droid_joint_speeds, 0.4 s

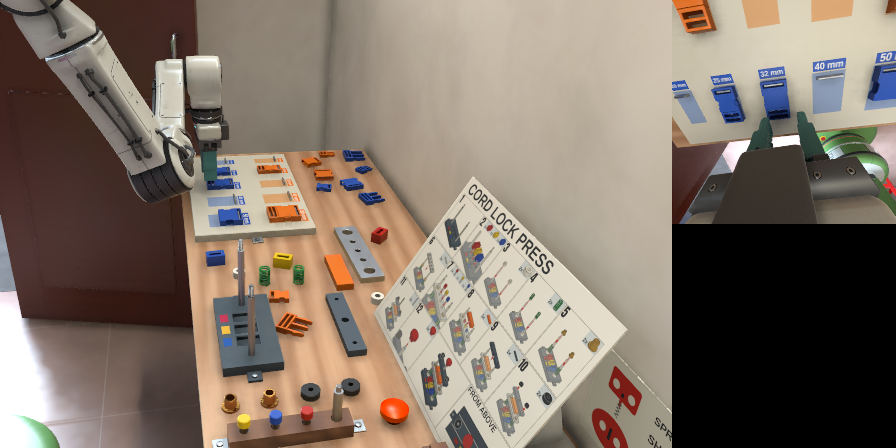R joints -4 24 -75 104 24 -109 84, 594 364 60, 1 0 -100, 4 -100 0, 37. Torso joints 479. Base. Camera 492 -1038 681, 25 85 -47, 97 -25 6

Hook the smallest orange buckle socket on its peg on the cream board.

[1.07, -0.11, -0.73, 0.46, -0.13, -0.07, -1.47, 0.60, -0.001, 0.000, 0.000, 0.000]
